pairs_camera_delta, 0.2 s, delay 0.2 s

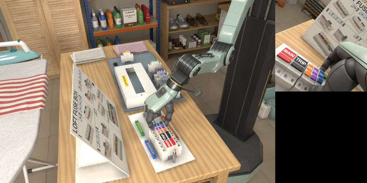R 85 131 931, 4 81 59, -94 23 -25, 23, tips 20 27 148, 20 84 150, 8 54 76, -13 52 68. Base. Camera 735, -5 -81 -59

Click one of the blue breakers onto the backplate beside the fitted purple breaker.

position x=+2 y=+6 z=+6 rotation rx=+0.3 ry=+0.2 rz=-0.3 grip=-15 thumb thumb_x=+2 thumb_y=+31 thumb_z=-9 index index_x=+5 index_y=-31 index_z=-10 middle middle_x=+0 middle_y=+0 middle_z=+0 ring ring_x=+0 ring_y=+0 ring_z=+0 | base forward=+0 left=+0 turn_left=+0.0
